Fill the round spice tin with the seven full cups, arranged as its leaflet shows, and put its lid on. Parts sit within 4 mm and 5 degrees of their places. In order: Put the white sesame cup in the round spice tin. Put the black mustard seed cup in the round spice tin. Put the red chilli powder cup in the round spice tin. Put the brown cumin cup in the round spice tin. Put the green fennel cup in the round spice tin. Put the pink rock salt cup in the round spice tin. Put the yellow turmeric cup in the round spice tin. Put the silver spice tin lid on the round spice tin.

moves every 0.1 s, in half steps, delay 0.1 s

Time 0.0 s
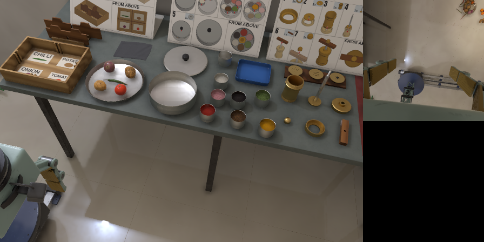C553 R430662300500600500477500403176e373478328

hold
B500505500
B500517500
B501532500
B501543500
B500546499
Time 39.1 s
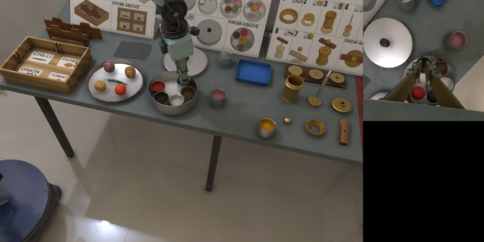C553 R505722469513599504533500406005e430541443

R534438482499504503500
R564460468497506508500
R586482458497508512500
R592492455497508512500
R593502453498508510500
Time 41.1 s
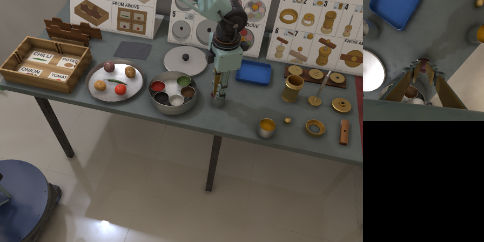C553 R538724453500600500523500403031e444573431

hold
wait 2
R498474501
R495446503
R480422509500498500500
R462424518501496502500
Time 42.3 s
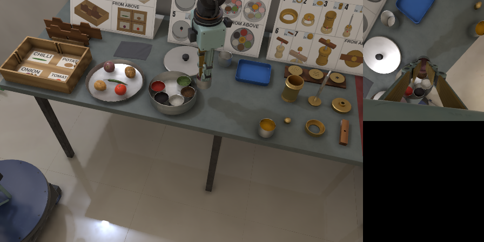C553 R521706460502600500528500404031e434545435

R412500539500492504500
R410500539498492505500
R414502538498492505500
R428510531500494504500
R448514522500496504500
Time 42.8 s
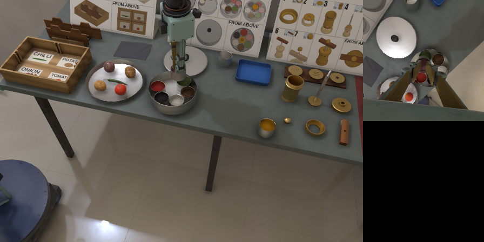C553 R495706471502600500535499406031e423530445

R472512511500496504500
hold
hold
hold
R500518500
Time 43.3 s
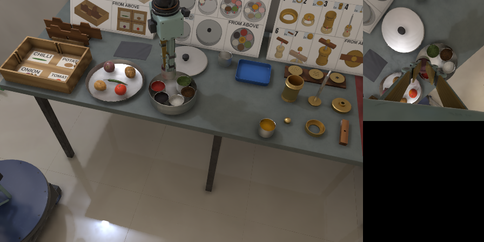C553 R490708473501600500537499407031e423530447

R500536500
R502554499
R502554499
R499546498
R500536500502500499490
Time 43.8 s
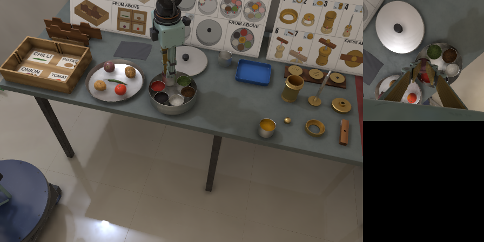C553 R490718473499600499537500407031e426538448

R498520501502500499490
R500512500500500500490
R500502500499500498500
R500502500499502498490
R500502500500500500490
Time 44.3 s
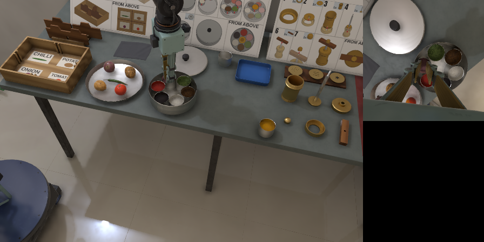C553 R490724473500600500537500407021e428542449

R500500500500500500497
hold
hold
hold
R500472500500500500494
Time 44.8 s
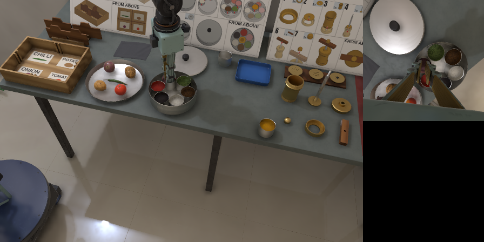C553 R490724473500600500536500407013e428542449

R505444497
R532438479502504499500
R562460458501508497500
R583482446501510497500
R587492446503510497500
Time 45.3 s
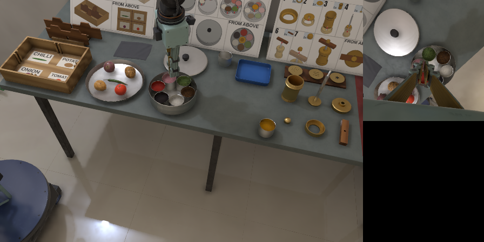C553 R499712467502600500533500406004e428537441

R588500444502510495500
R588500442501510493500
R587500444500508491500
R590502443500508491500
R588502444500510491500
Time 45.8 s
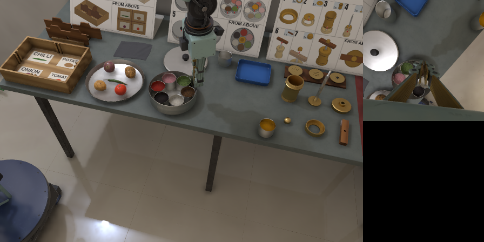C553 R521711454505600502525501403004e435545431

R590500443500510491500
R588502444500508491500
R588502444499508489500
R588502444499508489500
R589500445501508488500
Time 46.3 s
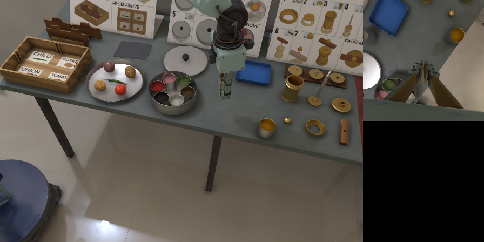C553 R547711437509600502517500401004e443562419

R589504445502508490500
R588504444500508491500
R589504445499506489500
R586506447499506489500
R572512456499506489500
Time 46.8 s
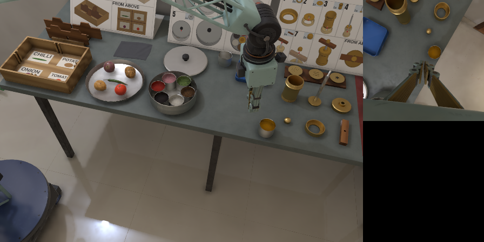C553 R570711423514599502511500401004e450588409

R557518467
R535514481498502492500
R517508494
hold
hold
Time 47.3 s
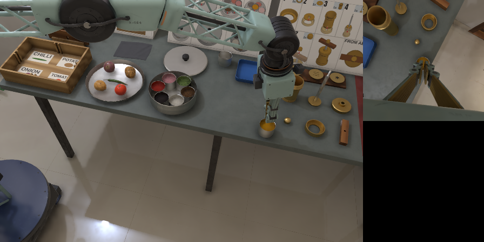C553 R580713417517598502508500400004e451602407

hold
hold
hold
hold
hold
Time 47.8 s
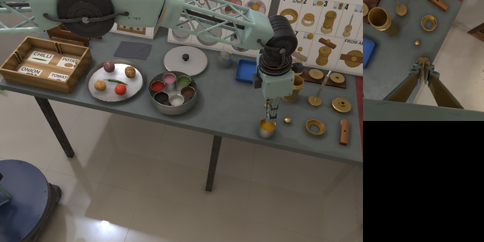C553 R580714417518598501508500400004e451600407

R500522500
R500546500
R500554500
R500540500500500500529
R503520501
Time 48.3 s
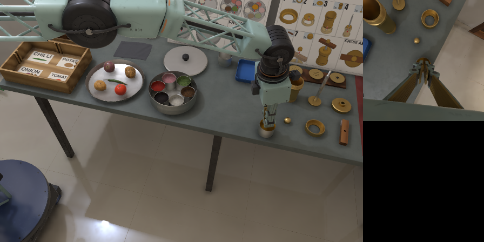C553 R580722417518598501508500400004e451610407

R503512501
R500504500
hold
hold
hold
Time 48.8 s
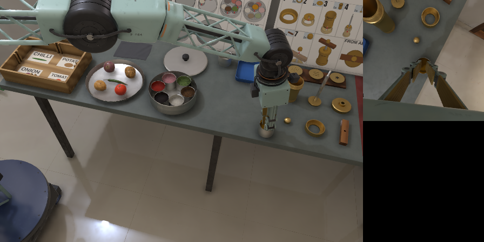C553 R580724417518598501508500400031e451611407

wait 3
R500500500
hold
hold
R498470501
R495442503
R480426509
R466440516500498500500
R456446520
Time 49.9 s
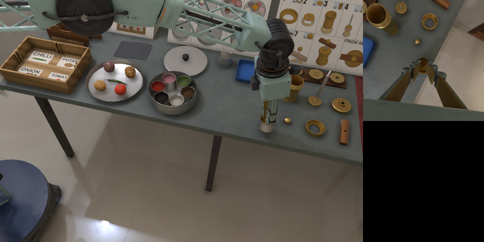C553 R577713418519598501508500400031e450588408

R440456528501496502500
R425474537500496504500
R412490543500494504500
R406494548500494504500
R403498547500494504500
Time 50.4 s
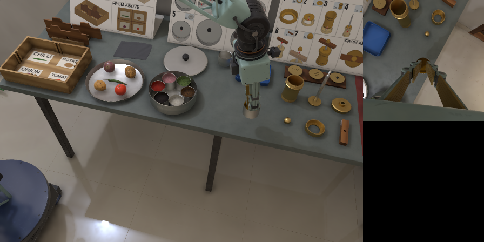C553 R558706427521598502513500401031e442556414

R401498548499494507500
R401500548499492507500
R403500547501492506500
R403502547501492506500
R404500549501492506500
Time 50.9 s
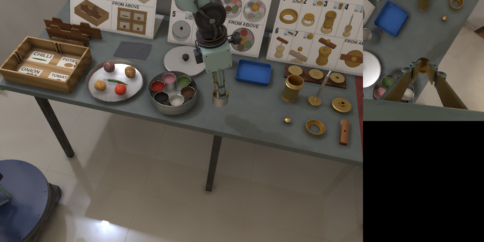C553 R535706439521598503518499402031e435539421

R404500549499492507500
R403500547499492507500
R403502547500492504500
R404504549500490504500
R416508543501492506500
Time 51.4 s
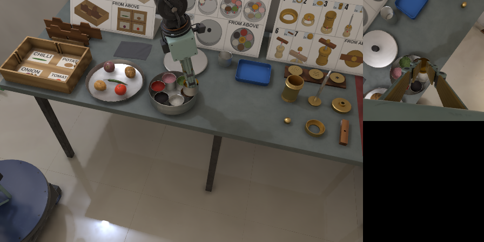C553 R508706451520598505525499403031e426526430

R436516532501494506500
R464514517
R486506509500498504500
hold
hold
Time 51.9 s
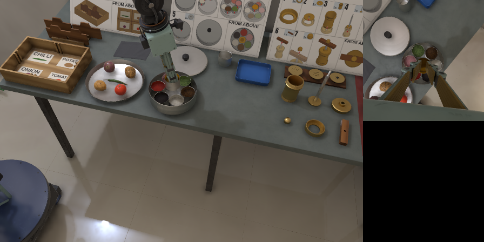C553 R493708458519598505530499405031e422522436

hold
hold
R502518499
R502538499
R502552499
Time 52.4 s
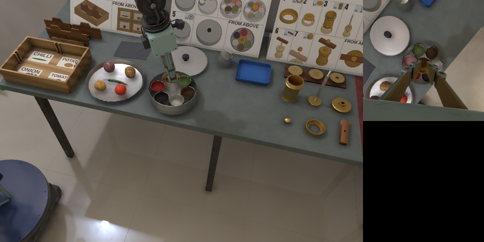C553 R494710458517598505530500405031e424526436

R500552500
R500546500
R500538500500500500490
R498522501500500500490
R500510500502500499490
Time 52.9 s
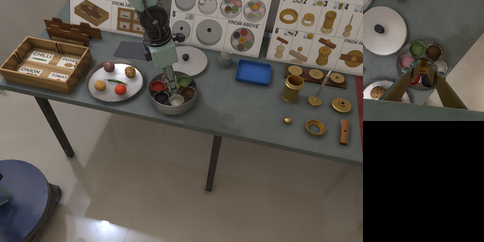C553 R494723458517598505530500405026e428534438

R500504500501500497490
R499502498499500498490
R498502501500500500497
hold
hold
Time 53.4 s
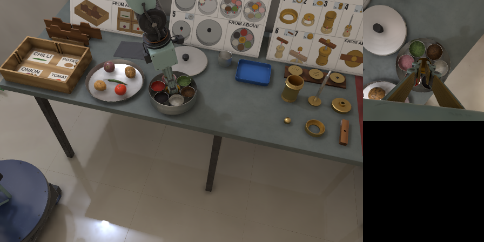C553 R494723458518598506530500405012e428535438

hold
R502476510498498501500
R506454523499496503500
R515452552498494505500
R524474581497492508540
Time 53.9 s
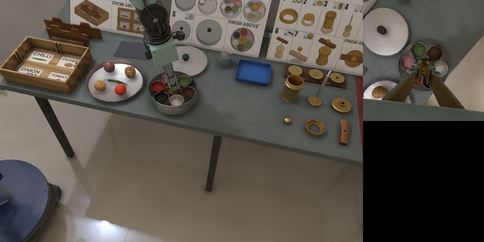C553 R494719461517598506531500405012e426532438

R526494598496490511540
R527498600496490511540
R528498599495490509532
R527502602497490508500
R527502600499490507500
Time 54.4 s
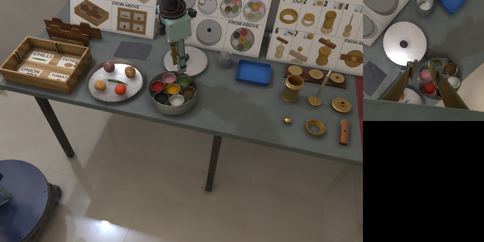C553 R502715488506600502540499408052e425543456

R527504596499490507500
R522512580498492505500
R517516560499494503500
R510512531
hold
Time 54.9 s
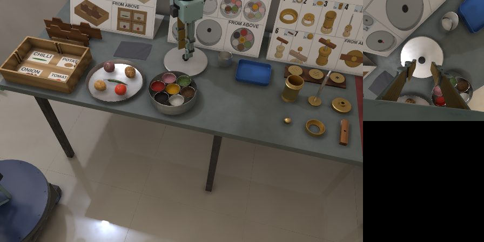C553 R507716508499600498546499411055e426557466

hold
R499500498504500498500
hold
hold
hold
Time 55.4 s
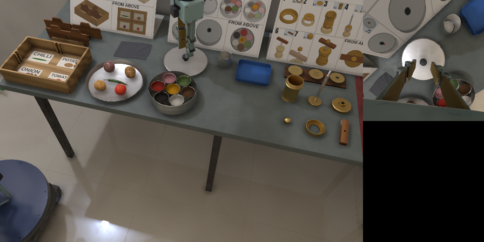C553 R507717509500600500547500412055e426557466

hold
R503524501
R503548501
R501554502
R498538501500500500460
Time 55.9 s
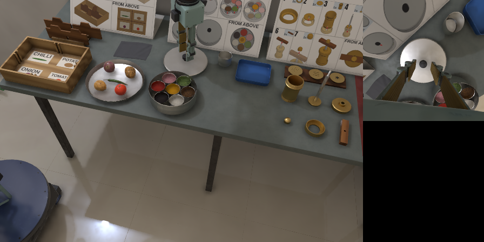C553 R507725509499600500547500412055e428564467

R500520500502500499460
R500512500502500499460
R500502500
R500498500499500498460
R500500500499500498470
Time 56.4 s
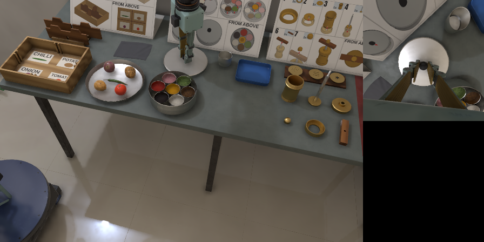C553 R507727509500600500547500412029e428565467

R500500500
hold
hold
R500470500
R500438500
R500406500
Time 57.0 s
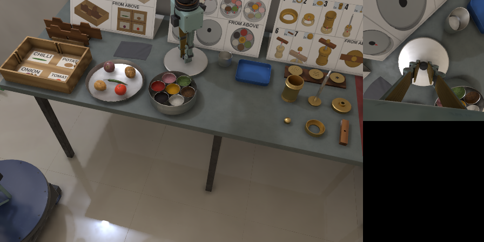C553 R507724509501600500547500412028e427560467

R498402492499500503500
R488430455
R478464415
R474492395
R472494392
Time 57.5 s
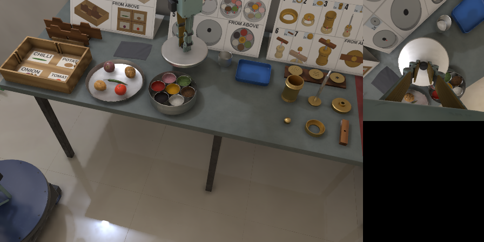C553 R504707497501600500547500412028e424541457

R473496394
R471498394
R474500395
R473506398
R480518419
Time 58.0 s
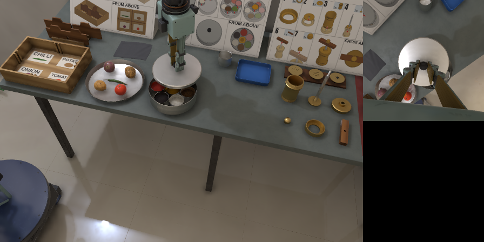C553 R498707471501600501547501412028e425532444

R486526445
R493520475
R498508492
hold
hold
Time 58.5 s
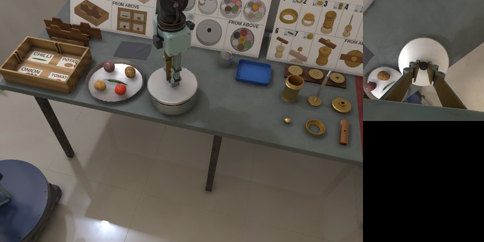C553 R494711458500600500547500412028e427532437

R501506502
R501514502
R500520500
R500520500
R500518500
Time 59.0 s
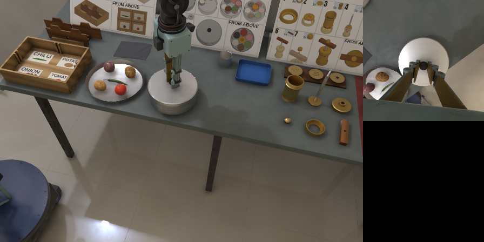C553 R494714458500600500547500412028e428535438

R500516500
R498512501
R500508500
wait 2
R500504500500500500526
R500500500
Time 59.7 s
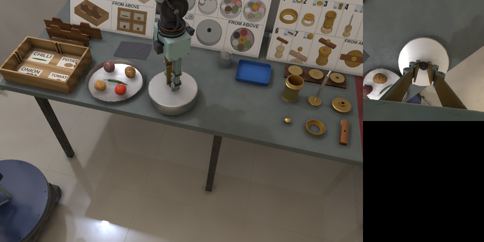C553 R495717458500600500547500412028e429536438

R500498500
R500490500
R500466500
R497442499
R488418497
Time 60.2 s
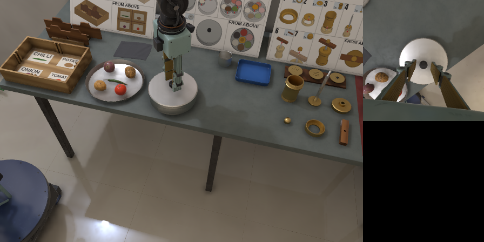C553 R494710458500600500547500412055e427531437

R477408493
R458412486
R449430484
R464460488
hold
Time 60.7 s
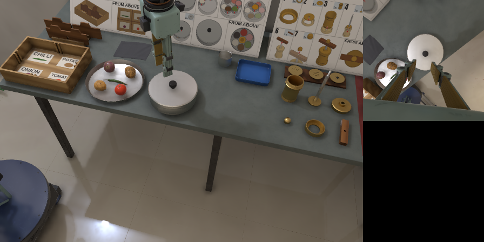C553 R485690455502600501547500412055e415512434

R498504501
hold
hold
hold
hold
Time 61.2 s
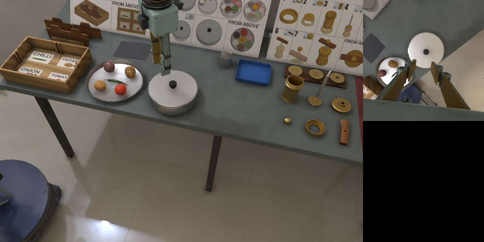C553 R485691456500600500547500412055e416513434

R502500499
hold
hold
hold
hold
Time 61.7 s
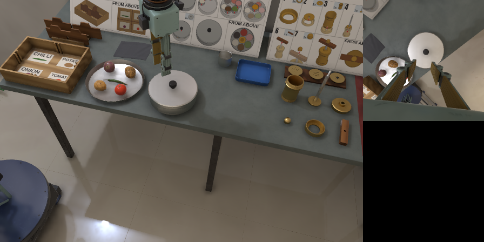C553 R485691456500600500547500412055e416513434

hold
hold
hold
hold
hold
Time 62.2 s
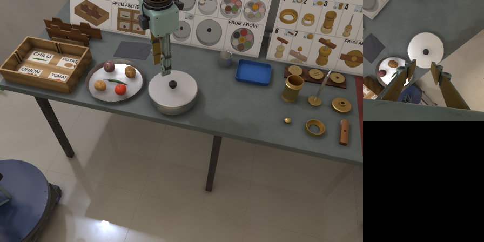C553 R485691456500600500547500412055e416513434

done
